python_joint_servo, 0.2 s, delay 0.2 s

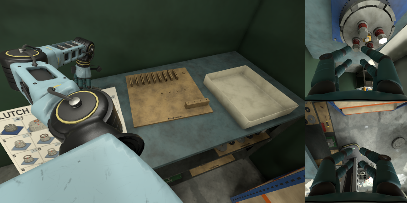R joints 94 64 -83 113 -85 99 -23, 434 -259 274, 0 0 -100, -30 -96 0, 15, tips 19 -16 131, 19 15 131, -19 16 131, -19 -16 131. L joints 93 115 -111 67 -99 89 -132, 62 725 123, -39 -4 -92, 7 -100 1, 20, tips 19 18 131, 19 -18 131, -19 -18 131, -19 18 131. Torso joints 742. Base. Head 58 49. Camera 93 68 640, 34 56 -75, 85 -52 0
right.servo_j([1.640, 1.113, -1.451, 1.969, -1.475, 1.725, -0.405])
right.gripper.move(0.015)
right.move_thumb(0.019, -0.016, 0.131)
right.move_index(0.019, 0.015, 0.131)
right.move_middle(-0.019, 0.016, 0.131)
right.move_ring(-0.019, -0.016, 0.131)
left.servo_j([1.616, 2.013, -1.940, 1.171, -1.728, 1.556, -2.312])
left.gripper.move(0.020)
left.move_thumb(0.019, 0.018, 0.131)
left.move_index(0.019, -0.018, 0.131)
left.move_middle(-0.019, -0.018, 0.131)
left.move_ring(-0.019, 0.018, 0.131)
torso.move(0.742)
base.move(0.000, 0.000, 0.000)
head.move(1.020, 0.850)

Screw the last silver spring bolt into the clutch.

right.servo_j([1.643, 1.113, -1.448, 1.969, -1.472, 1.730, -0.404])
right.move_thumb(0.019, -0.016, 0.130)
right.move_ring(-0.019, -0.015, 0.130)
left.servo_j([1.792, 1.837, -2.174, 0.635, -1.279, 1.695, -1.560])
left.gripper.move(0.021)
left.move_thumb(0.019, 0.019, 0.131)
torso.move(0.741)
head.move(1.019, 0.850)
